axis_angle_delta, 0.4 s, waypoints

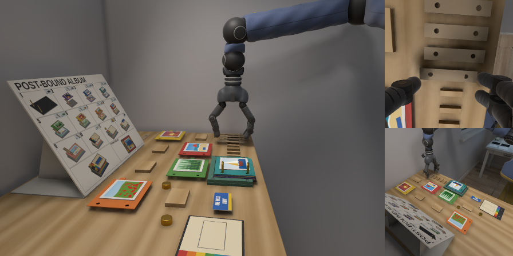R 673 -540 48, 0 0 -100, -94 -35 0, 85, tips 0 -55 177, 15 53 178, -15 53 178. Base. Camera 347 365 295, 46 -85 -23, -88 -48 -1

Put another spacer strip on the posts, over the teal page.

position: 0.0 0.0 -1.8; rotation: -0.07 -1.00 0.03 0.2; gripper: 8.5; thumb: 0.0 0.0 0.0; index: 0.0 0.0 0.0; middle: 0.0 0.0 0.0
base: 0.0 0.0 0.0
